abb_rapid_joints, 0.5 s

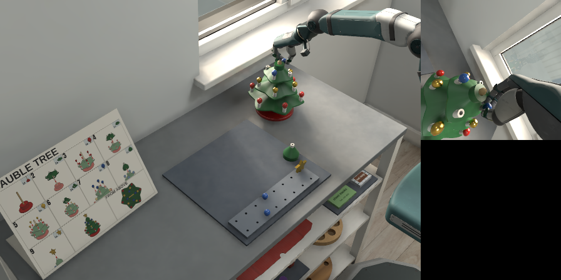R joints 3 27 84 30 -22, 711 -38 197, 6 -23 -97, 97 25 0, 10, tips 14 34 124, 24 59 125, 6 59 125. Torso joints 585. Camera -146 1190 1195, 52 -52 -68, -71 -71 0
MoveAbsJ [3.4,27.2,83.6,29.9,-22.4], vmax, fine, tool0;
g_MoveTo 9.6;
Set_thumb [14.3,34.5,123.9];
Set_index [23.6,58.7,125.0];
Set_middle [5.6,59.4,124.9];
Set_torso [585.0];

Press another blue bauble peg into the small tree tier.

MoveAbsJ [2.2,30.3,78.5,32.1,-22.4], vmax, fine, tool0;
g_MoveTo 0.0;
Set_thumb [15.7,39.0,123.1];
Set_index [22.8,56.0,124.6];
Set_middle [6.4,57.5,125.0];
